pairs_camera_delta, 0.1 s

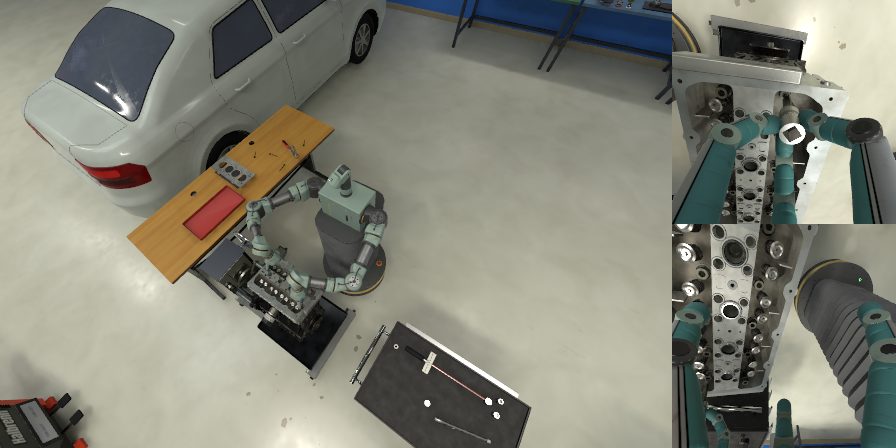R -323 226 1615, 23 44 87, 74 -66 14, 142, tips 0 -82 147, 71 41 147, -71 41 147. L -195 423 1543, 0 65 76, 5 75 -65, 14, tips 0 24 145, 9 -5 145, -9 -5 145. Base. Camera 2515, -9 -49 -87

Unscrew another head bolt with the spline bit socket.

R: position x=+0 y=+0 z=+0 thumb thumb_x=+0 thumb_y=+0 thumb_z=+0 index index_x=-1 index_y=+0 index_z=+0 | L: position x=+2 y=-5 z=-6 rotation rx=-0.2 ry=+6.9 rz=+9.1 grip=+12 thumb thumb_x=+0 thumb_y=-34 thumb_z=-21 index index_x=-29 index_y=+25 index_z=-30 middle middle_x=+28 middle_y=+22 middle_z=-28 | base forward=+0 left=+0 turn_left=+0.0
